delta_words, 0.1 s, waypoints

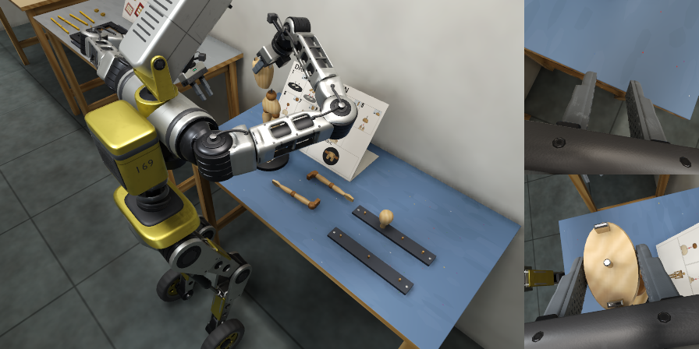R -6 593 1054, -44 77 46, 72 0 69, 49. L -235 824 1242, 48 82 -32, -56 1 -83, 31. Base. Camera 979, -1 72 70, 100 1 0

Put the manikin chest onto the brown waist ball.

R right 25 down 2 near 2 close 9 L right 1 near 1 cw 1 open 1 B500500500
